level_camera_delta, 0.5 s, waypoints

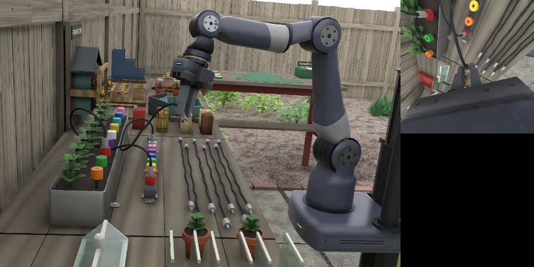R -25 239 1087, -18 94 -30, 67 34 66, 15. Base. Camera 472, 2 26 97, 100 -7 0

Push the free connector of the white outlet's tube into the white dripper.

R445449574533463539485 B500500500
